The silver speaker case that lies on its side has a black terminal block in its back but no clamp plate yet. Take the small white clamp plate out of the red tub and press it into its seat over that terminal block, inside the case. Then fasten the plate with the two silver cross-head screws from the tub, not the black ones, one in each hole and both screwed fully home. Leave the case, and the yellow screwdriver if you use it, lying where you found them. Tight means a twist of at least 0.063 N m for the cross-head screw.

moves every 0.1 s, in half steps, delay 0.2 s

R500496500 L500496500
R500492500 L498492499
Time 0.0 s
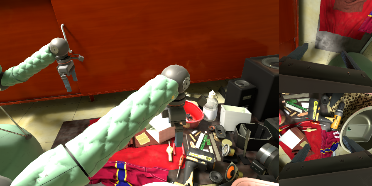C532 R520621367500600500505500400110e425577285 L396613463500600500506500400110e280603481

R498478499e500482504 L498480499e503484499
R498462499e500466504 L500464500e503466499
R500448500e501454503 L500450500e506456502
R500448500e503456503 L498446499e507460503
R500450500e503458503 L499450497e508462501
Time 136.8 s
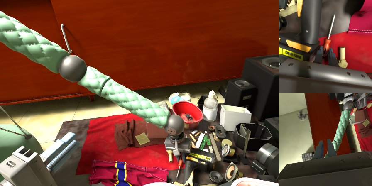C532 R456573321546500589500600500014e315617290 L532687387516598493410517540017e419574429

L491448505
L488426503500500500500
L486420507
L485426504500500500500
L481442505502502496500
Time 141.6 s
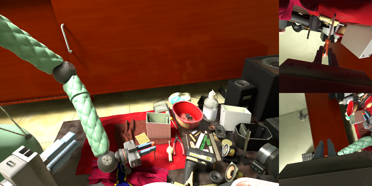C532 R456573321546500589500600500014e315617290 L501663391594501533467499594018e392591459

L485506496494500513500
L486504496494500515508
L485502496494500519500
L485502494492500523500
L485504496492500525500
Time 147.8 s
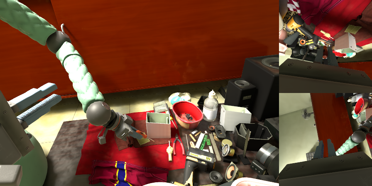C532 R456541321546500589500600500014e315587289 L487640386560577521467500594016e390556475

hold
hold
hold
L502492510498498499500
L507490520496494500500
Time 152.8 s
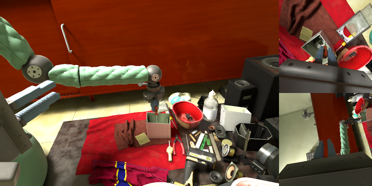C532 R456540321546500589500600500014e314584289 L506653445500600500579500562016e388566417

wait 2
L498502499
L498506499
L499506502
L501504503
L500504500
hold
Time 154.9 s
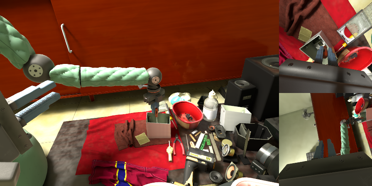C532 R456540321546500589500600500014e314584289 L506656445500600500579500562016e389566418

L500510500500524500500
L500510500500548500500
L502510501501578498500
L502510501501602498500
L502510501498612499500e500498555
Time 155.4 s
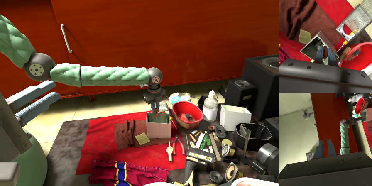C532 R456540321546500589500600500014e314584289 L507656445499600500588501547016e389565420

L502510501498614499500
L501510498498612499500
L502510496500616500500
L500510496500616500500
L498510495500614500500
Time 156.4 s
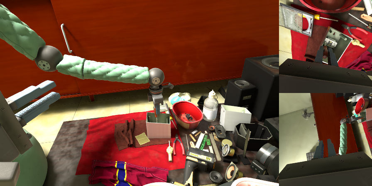C532 R456540321546500589500600500014e314584289 L509656444500600501502501400016e389564443

L493510497500616500500
L490510498500616500500
L490510498500616500500
L491510501500614500500
L490510502500614500500
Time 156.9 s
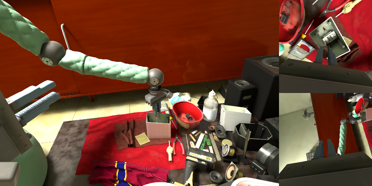C532 R456540321546500589500600500014e315584289 L508656442500600500415500448016e389562453

L489510504500616500500
L489510504500612500500
L492510503500590500500
L494510504500568500500
L495510502500536500500
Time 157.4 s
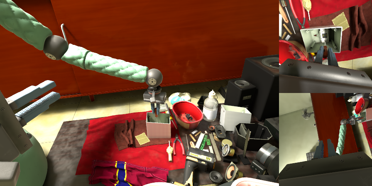C532 R456540321546500589500600500014e315584289 L507657442500600500411500546016e391558463

hold
L496510500501504498500
hold
L497510503
L497510503500500500500
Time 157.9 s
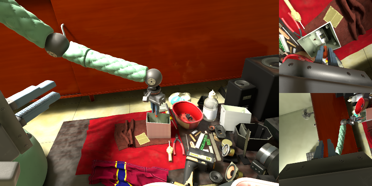C532 R456540321546500589500600500014e315584289 L506657442500600500430500572016e391556466

hold
hold
L497504501
L497498501
L497494501
L497494501500496500500
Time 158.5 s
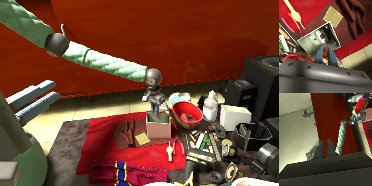C532 R456540321546500589500600500014e315584289 L506657443500600500431500572016e391556467

L500494500500476500500
L503494499500450500500
L503496497502422501500
L503498497502398501500
L504498495500388500500
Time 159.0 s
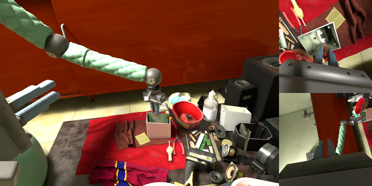C532 R456540321546501589500600499014e314584289 L506656443500600500418500558016e390557466

L504496500501386498500
L506496501500386500500
L506498502500384500500
L505498504502386501500
L503498503502384501500
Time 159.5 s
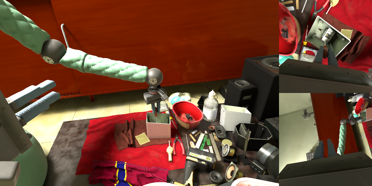C532 R456540321546501589500600499014e314584289 L508656442500600500408500461016e389561456

L502496505500384500500
L500496504501384498500
L501496507503384499500
L499498506502384501500
L498498506500384500500
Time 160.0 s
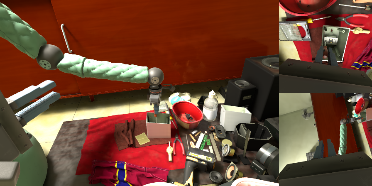C532 R456540321546501589500600500014e314584289 L509656444500600500489500401016e388564445

L496498505500386500500
L495496502500384500500
L495496502500384500500
L492498503503386499500
L493498501503386499500
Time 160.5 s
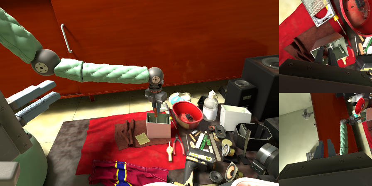C532 R456540321546500589500600500014e314584289 L508656445500600499582500443016e388566434

L494496498500384500500
L494496498500384500500
L494496498500384500500
L495498496502388501500
L498498495502408501500
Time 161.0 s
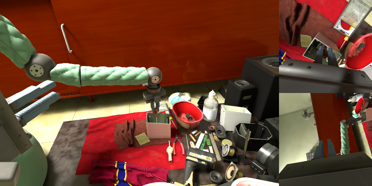C532 R456540321546500589500600500014e314584289 L506656445500600500590500544016e388566420

L497498497500432500500
L498500499501466498500
L500504500
L500506500
L500510500500504500500
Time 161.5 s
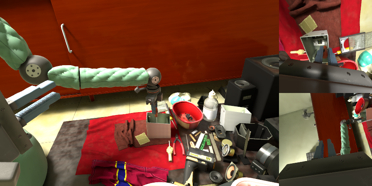C532 R456540321546500589500600500014e314584289 L506656444500600500538500593016e390564411

L499510502500524500500
L499510502500552500500
L500510504500584500500
L502510505498606499500
L503510503498618499500e496506559
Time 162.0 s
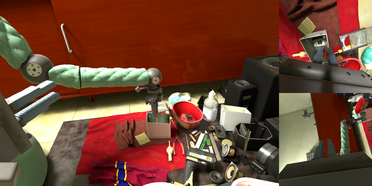C532 R456540321546500589500600500014e314584289 L506657445500600500554500584016e390564413

L503510503498622499500
L502510501500624500500
L502510501500622500500
L501510498498620499500
L501510498498622499500
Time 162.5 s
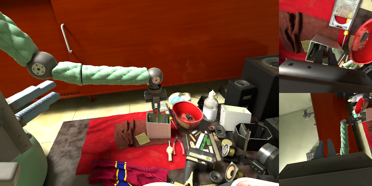C532 R456540321546500589500600500014e315584289 L508657445499600500600501496016e389566426

L500510496500624500500
L498510495500624500500
L497510497500620500500
L495510496500622500500
L495510496500622500500
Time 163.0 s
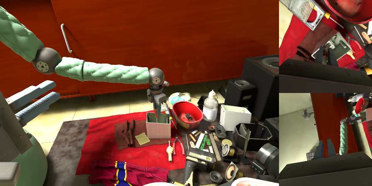C532 R456540321546500589500600500014e315584289 L509657444500600500541500409016e389565438

L493510497500620500500
L493510497500620500500
L490510498500624500500
L489510500500622500500
L489510500500624500500
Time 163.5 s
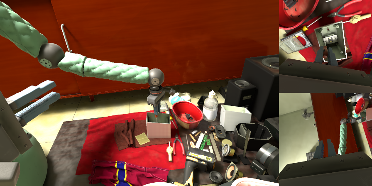C532 R456540321546500589500600500014e315584289 L509657442500600500437500422016e389563449

L488510502500624500500
L489510504501622498500
L489510506500624500500
L491510507500624500500
L491510507500622500500
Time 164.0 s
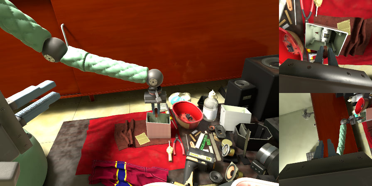C532 R456540321546500589500600500014e315584289 L507657442500600500402500521016e390559460

L492510509499620497500
L494510508501600498500
L495510507500572500500
L494510504500538500500
L495510502500516500500
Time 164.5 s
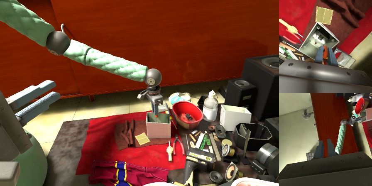C532 R456540321546500589500600500014e315584289 L506657443500600500469500595016e393554469

L495510502
hold
hold
hold
L497504503
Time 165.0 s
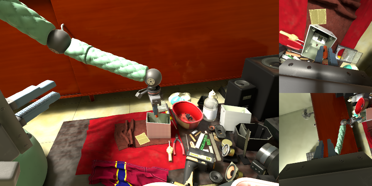C532 R456540321546500589500600500014e315584289 L506657443500600500486500599016e393553471

L497498503
L497494501
L497494501500496500500
L498494499500476500500
L498494499500450500500
L500496496500418500500
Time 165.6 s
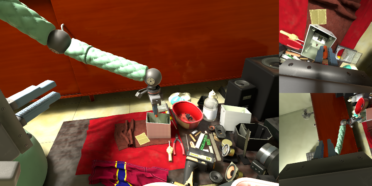C532 R456540321546501589500600499014e314584289 L506656444500600500482500598016e393553471

L502498496501396498500
L502498494502386501500
L503496497502380501500
L505498498500380500500
L504500500501382498500
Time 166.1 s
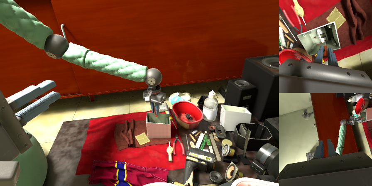C532 R456540321546501589500600499014e314584289 L507656443500600500414500550016e390557465

L506496501502380501500
L504496500502380501500
L504496500501380498500
L503498503501382498500
L502498505500378500500
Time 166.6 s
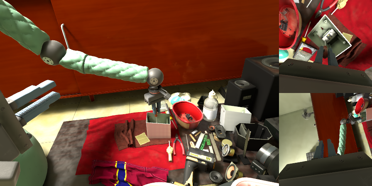C532 R456540321546501589500600500014e314584289 L508656443500600500416500446016e389562455

L502496505500382500500
L500496504500380500500
L500496504500380500500
L498498506502380501500
L496498505502378501500
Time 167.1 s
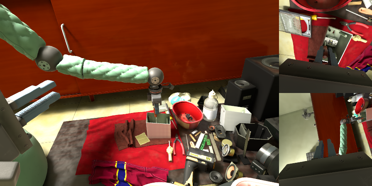C532 R456540321546500589500600500014e314584289 L509656444500600499511499401016e388565444

L495498502502380501500
L496496505501380498500
L495496502501380498500
L493498501500380500500
L496496500502380501500
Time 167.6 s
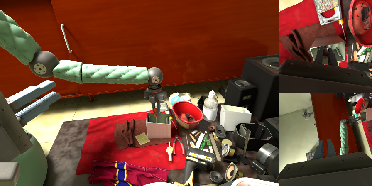C532 R456540321546500589500600500014e314584289 L508656445500600500594500466016e388566431

L496496498502382501500
L495496496500380500500
L495496496501382498500
L495498496503404499500
L497498497502432501500
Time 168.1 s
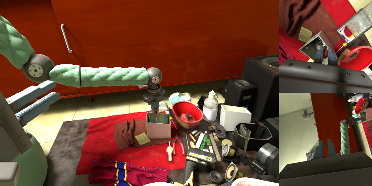C532 R456540321546500589500600500014e314584289 L506656445500600499573501569016e389566418

L498500499500462500500
L500504500
L500508500
L500512500500504500500
L500512500500526500500
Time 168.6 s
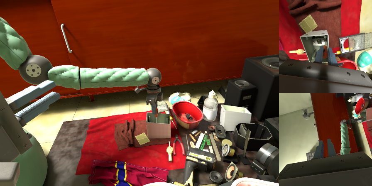C532 R456540321546500589500600500014e314584289 L506656444500600500537500593016e390564411

L500512500499552497500
L501512503499584497500
L502512505499610497500
L502512505498620499500
L503512503500620500500
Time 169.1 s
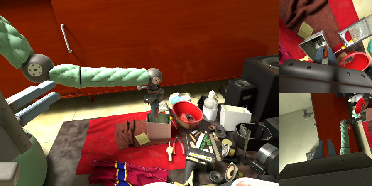C532 R456540321546500589500600500014e314584289 L507657445499600500574500567016e390565415

L502512501501622498500
L502512501499624497500
L500512500498622499500
L501512498500620500500
L499512497501624498500
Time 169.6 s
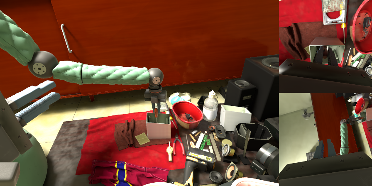C532 R456540321546500589500600500014e315584289 L508657445499600500593500464016e389566427

L497512497500622500500
L495512496500622500500
L495512496500622500500
L493512497500624500500
L493512497500624500500
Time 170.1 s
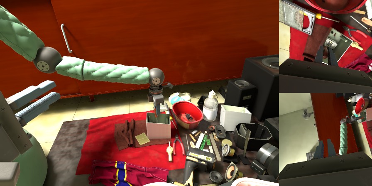C532 R456540321546500589500600500014e315584289 L509657443500600500510500401016e389565439

L490512498502624501500
L489512500502622501500
L489512500501624503500
L488512502501622503500
L488512503502624501500
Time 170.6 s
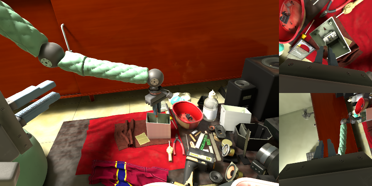C532 R456540321546500589500600500014e315584289 L509657442501600500415501447016e389563450

L487512505500624500500
L487512505500620500500
L489512506502624501500
L490512509502624501500
L490512509501618503500
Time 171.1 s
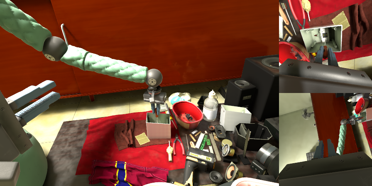C532 R456540321546500589500600500014e315584289 L507657442501600500415501552016e390559461

L490512509502600501500
L492512508502572501500
L493512506501540503500
L492512503501516503500
L492512503
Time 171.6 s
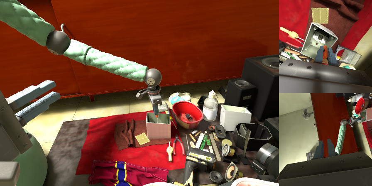C532 R456540321546500589500600500014e315584289 L507657443501600499483501598016e392554469

hold
hold
L495504502
L496498500
L498494499
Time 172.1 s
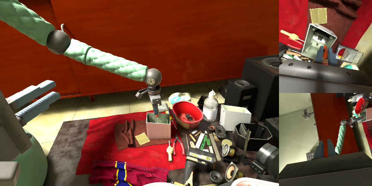C532 R456540321546500589500600500014e315584289 L507657443501600499485501599016e393554470

L500490500502498501500
L498486499500476500500
L496486498500450500500
L497492497500418500500
L500496496500394500500
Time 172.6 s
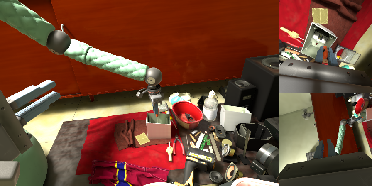C532 R456540321546501589500600499014e314584289 L507655443500600500473500596016e392554470

L501498494500384500500
L503498497500382500500
L503498497502380501500
L503498499502382501500
L505496498501378498500
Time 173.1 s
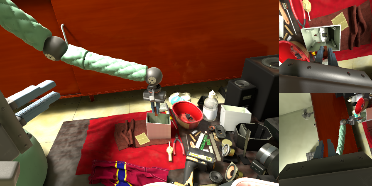C532 R456540321546501589500600499014e314584289 L507655442500600499405500531016e389559463

L504498502501380498500
L504498502500378500500
L503498503500380500500
L502496505502382501500
L501496503502380501500
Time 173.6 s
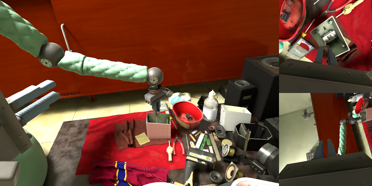C532 R456540321546501589500600500014e314584289 L508655442500600500430500428016e388563452

L501496503500380500500
L498498504500380500500
L498498506500380500500
L498496504502382501500
L497496503502382501500
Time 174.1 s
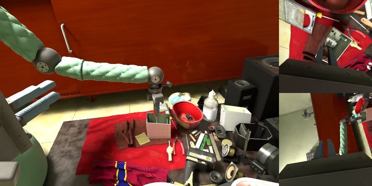C532 R456540321546500589500600500014e314584289 L508655444500600499534500406016e387566440

L497496503501380498500
L495498502501382498500
L496496500500378500500
L496496498502380501500
L496496498502382501500
